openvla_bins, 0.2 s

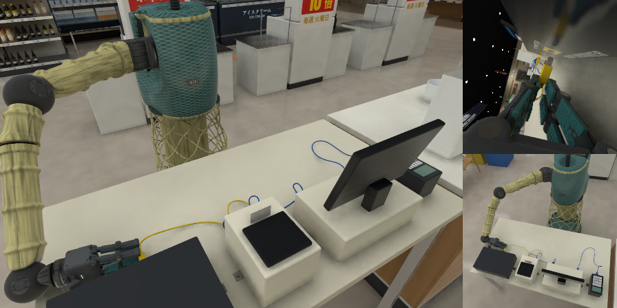R -251 252 691, 93 -19 31, -2 83 55, 13. Base. Camera 1444, -3 -81 -58

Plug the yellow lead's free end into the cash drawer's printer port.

130 129 125 130 130 124 0 128 128 128
